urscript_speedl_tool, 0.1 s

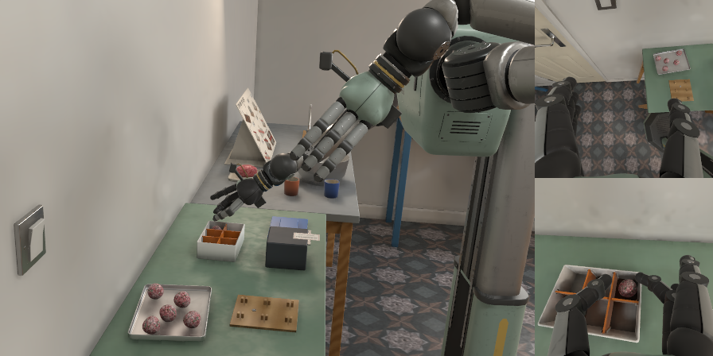R -109 665 1709, -78 63 -3, -6 -2 100, 33, tips 0 -27 145, 23 84 143, 0 24 146, -23 79 144. L 89 258 934, -60 80 3, 19 11 98, 126, tips 0 76 145, 23 -74 147, 0 -74 147, -23 -74 147. Base. Camera 754, 2 31 95, 100 -5 0

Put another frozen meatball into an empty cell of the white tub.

speedl(in_tool([0.060, -0.171, -0.008, 0.21, 0.04, -0.22]), a=5) # right
rq_move(152) # right
set_thumb([0.000, -0.031, 0.000]) # right
set_index([0.000, 0.034, -0.025]) # right
set_middle([0.000, 0.027, 0.000]) # right
set_ring([0.000, 0.025, -0.017]) # right
speedl(in_tool([0.000, 0.000, 0.000, 0.00, 0.00, 0.00]), a=5) # left
rq_move(0) # left
set_thumb([0.000, 0.000, 0.000]) # left
set_index([0.000, 0.000, 0.000]) # left
set_middle([0.000, 0.000, 0.000]) # left
set_ring([0.000, 0.000, 0.000]) # left
set_base([0.000, 0.000, 0.00])
